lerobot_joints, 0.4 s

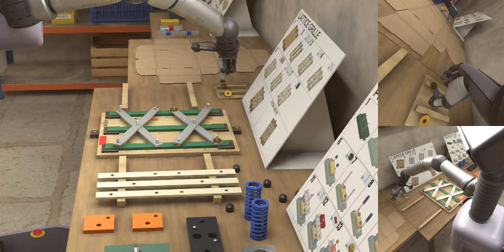R joints 106 21 26 57 7 -41 -81, 626 -128 33, 0 0 -100, 49 87 0, 18, tips 14 18 91, 14 61 92, 6 37 62, -8 34 55. Torso joints 728. Base. Camera -46 -1701 628, 31 86 -40, 94 -33 1
{"j1.pos": 106.2, "j2.pos": 20.7, "j3.pos": 26.0, "j4.pos": 57.0, "j5.pos": 7.5, "j6.pos": -40.5, "j7.pos": -80.8, "grip.pos": 23, "thumb_x.pos": 13.6, "thumb_y.pos": 17.9, "thumb_z.pos": 90.9, "index_x.pos": 13.9, "index_y.pos": 60.7, "index_z.pos": 92.0, "middle_x.pos": 5.6, "middle_y.pos": 36.8, "middle_z.pos": 61.9, "ring_x.pos": -8.5, "ring_y.pos": 34.0, "ring_z.pos": 55.3, "t1.pos": 728.1, "forward.pos": 0.0, "left.pos": 0.0, "turn_left.pos": 0.0}

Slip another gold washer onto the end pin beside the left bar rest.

{"j1.pos": 103.3, "j2.pos": 20.4, "j3.pos": 26.8, "j4.pos": 55.2, "j5.pos": 7.7, "j6.pos": -39.8, "j7.pos": -82.1, "grip.pos": 23, "thumb_x.pos": 13.6, "thumb_y.pos": 17.9, "thumb_z.pos": 90.9, "index_x.pos": 13.9, "index_y.pos": 60.8, "index_z.pos": 91.9, "middle_x.pos": 5.6, "middle_y.pos": 36.3, "middle_z.pos": 61.3, "ring_x.pos": -8.5, "ring_y.pos": 34.2, "ring_z.pos": 54.8, "t1.pos": 728.2, "forward.pos": -0.2, "left.pos": -0.1, "turn_left.pos": 0.0}
